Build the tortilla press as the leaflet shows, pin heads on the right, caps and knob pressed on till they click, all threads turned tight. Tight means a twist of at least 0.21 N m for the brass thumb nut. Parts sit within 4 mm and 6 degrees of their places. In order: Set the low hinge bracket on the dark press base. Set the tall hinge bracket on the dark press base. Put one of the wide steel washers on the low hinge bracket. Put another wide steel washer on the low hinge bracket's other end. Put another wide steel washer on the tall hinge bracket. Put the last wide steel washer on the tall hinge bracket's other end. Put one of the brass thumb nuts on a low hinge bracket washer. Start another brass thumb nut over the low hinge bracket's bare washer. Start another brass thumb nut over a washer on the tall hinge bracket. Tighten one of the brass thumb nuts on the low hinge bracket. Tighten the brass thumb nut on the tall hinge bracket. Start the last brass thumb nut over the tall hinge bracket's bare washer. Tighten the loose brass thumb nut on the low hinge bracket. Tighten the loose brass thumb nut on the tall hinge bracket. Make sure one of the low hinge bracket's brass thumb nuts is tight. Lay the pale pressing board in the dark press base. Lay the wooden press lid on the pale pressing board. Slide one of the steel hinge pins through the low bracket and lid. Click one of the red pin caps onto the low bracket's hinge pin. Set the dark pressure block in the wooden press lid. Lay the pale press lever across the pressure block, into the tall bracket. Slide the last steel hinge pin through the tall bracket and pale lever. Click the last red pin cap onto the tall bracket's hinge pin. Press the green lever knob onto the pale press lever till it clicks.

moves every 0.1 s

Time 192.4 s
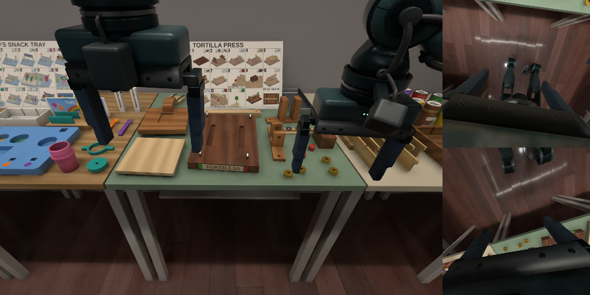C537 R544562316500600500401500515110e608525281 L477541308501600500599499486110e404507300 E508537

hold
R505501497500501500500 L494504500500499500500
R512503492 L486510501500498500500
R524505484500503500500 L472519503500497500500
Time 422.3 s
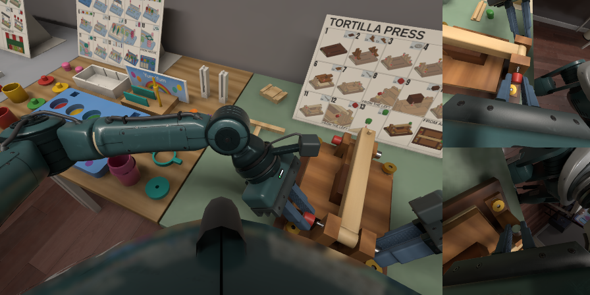C551 R561597273437577485457450425019e631538217 L538596286565566463451499413021e427569308 E500551

L504500498
L505500497
L506500497
L505500497
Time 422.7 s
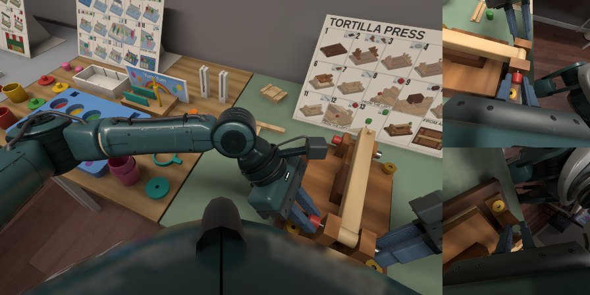C551 R561597273437577485457450425019e631538217 L540596285565566463451499413021e429569308 E500551

L504500497
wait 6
L500499499
hold
hold
hold
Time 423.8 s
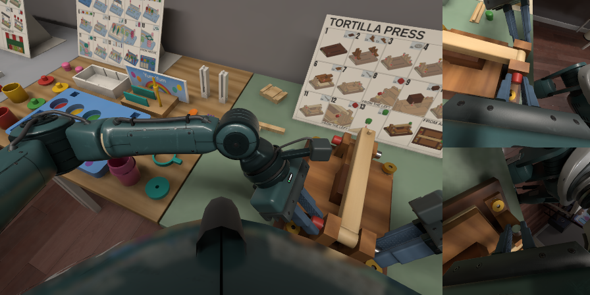C551 R561597273437576485457450425019e631538217 L541596285565566463451499413021e430569308 E500551

R497501502 L503500498
R495501504 L505500497
R493500504 L507499496
R493500505 L507500495
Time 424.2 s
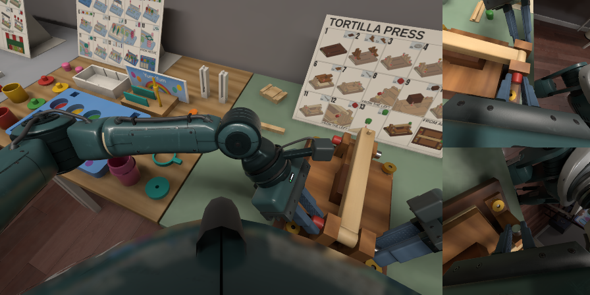C551 R561597273438577484457450425019e631538219 L541596285564567463451499413021e431568308 E500551

hold
hold
R496500503 L504499496
R499500501 L501499498
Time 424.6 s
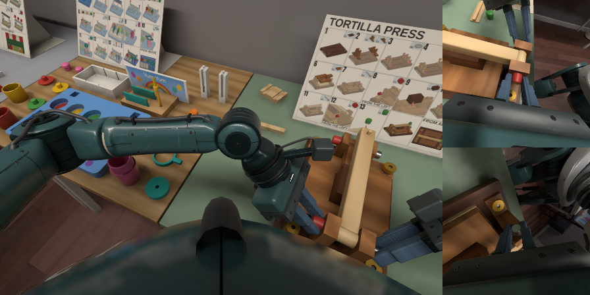C551 R561597273438577484457450425019e631538219 L541596285565567464452499413021e431568308 E500551

R500500500 L499500499
R502500500e499502495 L497500500
Re499502496
R502500500
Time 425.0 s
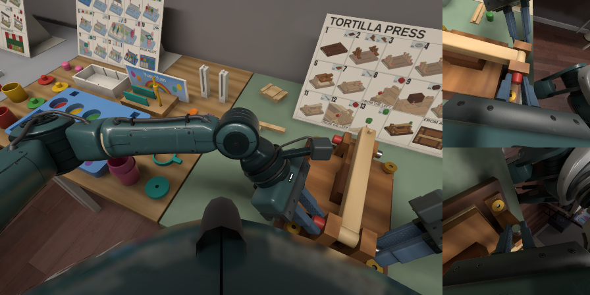C551 R560597273437576485457450425019e631538218 L541595285566566463451499413021e430569308 E500551

hold
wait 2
R502501500500500499512 L498501500500500501510
R501501501 L499501500
hold
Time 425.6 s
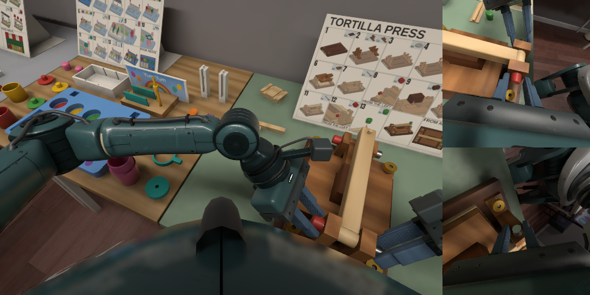C551 R561597273437577485457450425028e631538218 L541595285565566463452499412030e430569308 E500551

hold
hold
hold
hold
R500491499 L499490500
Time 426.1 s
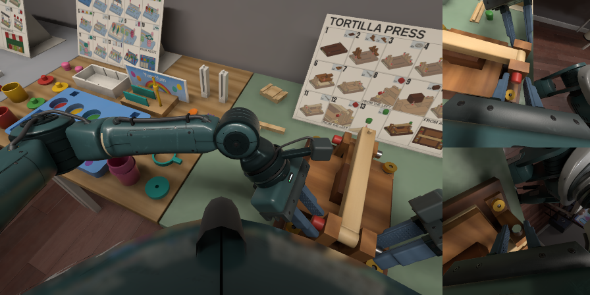C551 R561597273438577485457450425031e631538218 L541595285565566463451499413031e430569308 E500551

R502482499501499500500 L497481500
R509482501505494498500 L487477501
R519487503510489495500 L475478503
R534499505515483492500e496505488 L458484506e459489493
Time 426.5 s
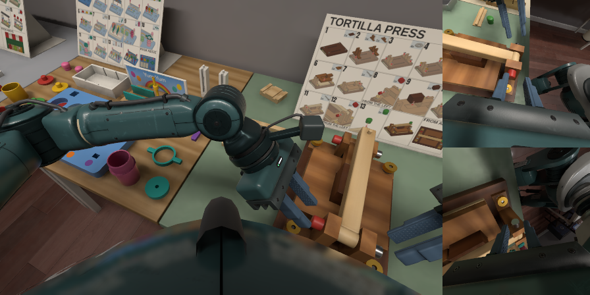C551 R567590274444582487464462415031e630538214 L532585286565566463452499413031e425564309 E500551

R547513506517477491523e496505487 L445490507500501500500e445491485
R556520507518473489500e496502490 L439493507
R560523507518470487500e496502491 L437494506
R561524507517469486500 L437494506
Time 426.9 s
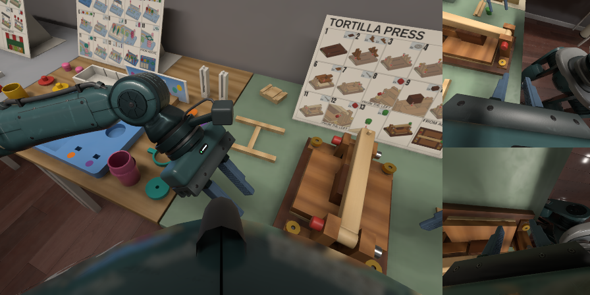C551 R592600277463593492500491400054e628540209 L505583289565567464452500413031e400561299 E500551

R562524508515468486500 L437495506
R562524508512467485500e500499499 L436495507
R561523508511467485500 L436494507
R556520507508470486500 L437494506499501500500
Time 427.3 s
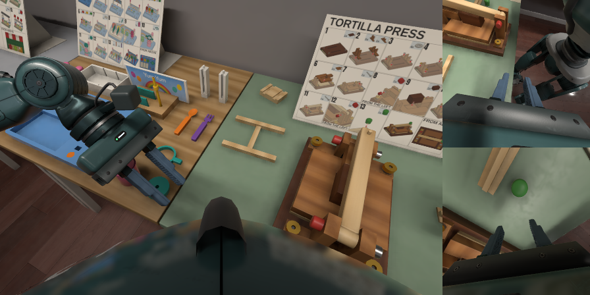C551 R619609279487599497547503412054e628539208 L477579293565567464452500412031e378555279 E500551

R548517506506474487500e501498504 L437494507
R533513505504481490500e500501502 L437494507
R520508503502488494500 L438494507
R510504501501494497500 L442494506
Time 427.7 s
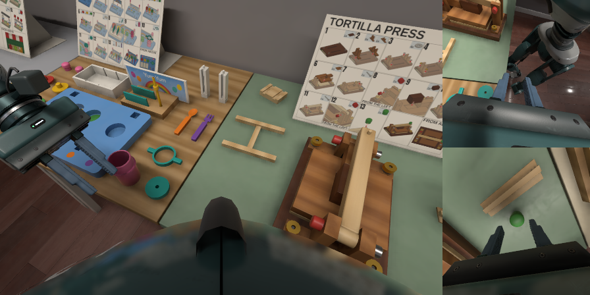C551 R632614281499600500568500427054e628539209 L450577296565567464452500412031e367547260 E500551

L450496506
L464497504
L478499503
L490500502
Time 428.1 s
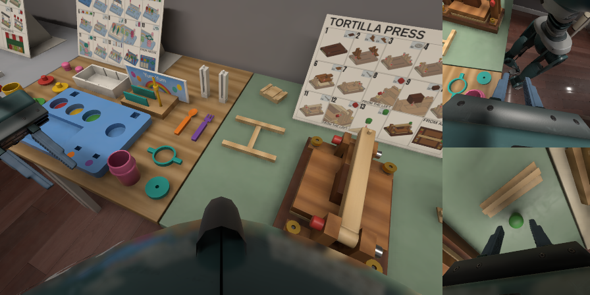C551 R632614281500600500569500427054e628539209 L436575298565567464452500413031e365542252 E500551

hold
L500500500
hold
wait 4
R500506500
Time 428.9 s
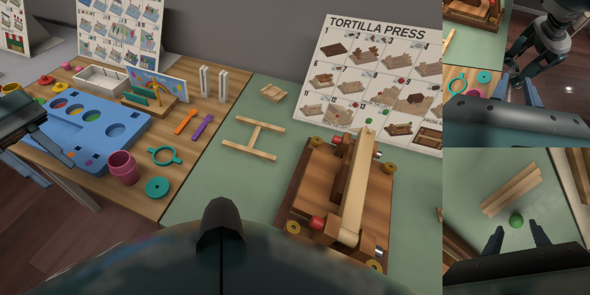C551 R632614281500600500568500427054e628539209 L436575298565567463451499413031e365542252 E500551

R500513500
R500517500
R500519500
R500516500
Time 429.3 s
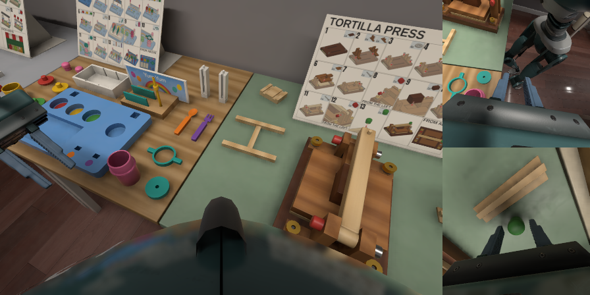C551 R632622281500600500569500427054e629538212 L436575298565567463451499413031e365542252 E500551

R500511500
R500506500
hold
hold
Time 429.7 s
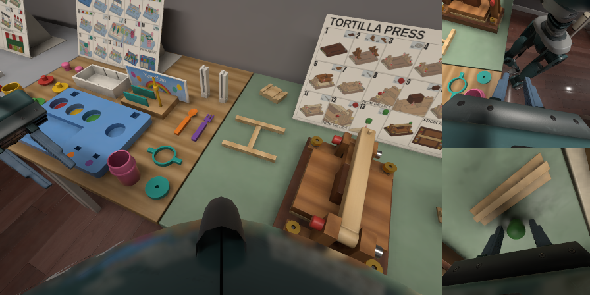C551 R632624281500600500568500427054e629538213 L436575298565567463451499413031e365542252 E500551

R499500500500500500460
R499500500500500500460
R500500500500500500460
R500500500500500500460
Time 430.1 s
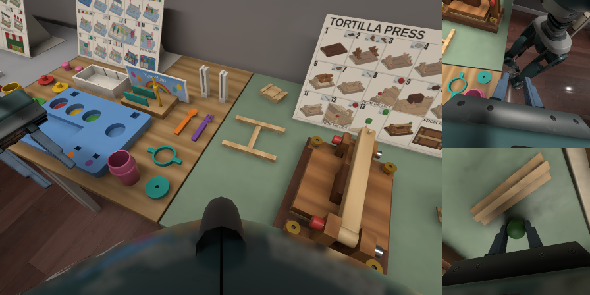C551 R632624281500600500568500427035e629538213 L436575298565567463451499413031e365542252 E500551

hold
hold
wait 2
R500490500
R499478501500499500500e497502492
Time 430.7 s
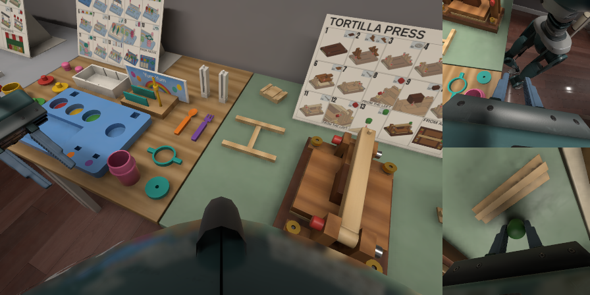C551 R632621281500600500569500427034e629538212 L436575298565567463451499413031e365543252 E500551

R492465507500497500500e498504494
R484457515500495500500
R474459525500494500500
R465465533499494500500
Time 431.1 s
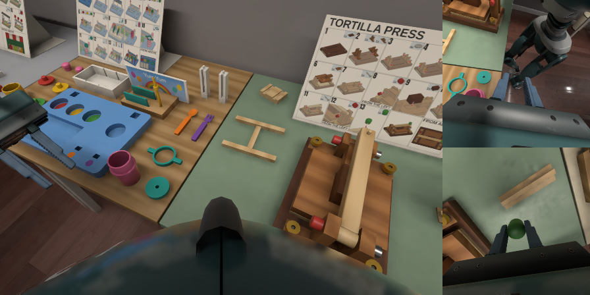C551 R623604289500600500574500433034e630539214 L436576298565567463451499413031e365543252 E500551

R459473538499494500500 L500500500
R456479541500494500500
R455481542500494500500
R455482542500493501500
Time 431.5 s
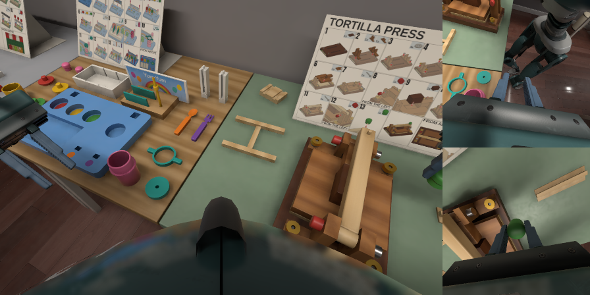C551 R604594308500600499580499440034e633538236 L436576298565567463451499413031e365542252 E500551

R455483541500493501500
R456483540500494500500
R460484537501495500500e486492552
R465486532501495501500e484490544
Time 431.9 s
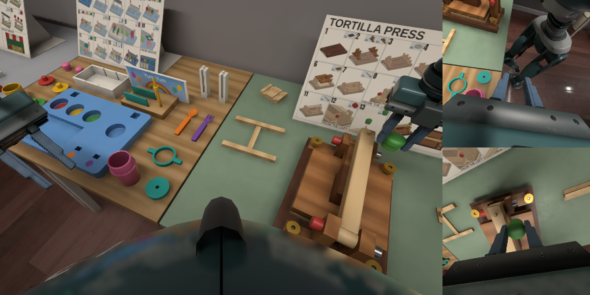C551 R586587325500600499585500448034e629536262 L436576298565567463451499413031e365543251 E500551

R476490523500496501500
R486494514500498500500
R494497506
hold
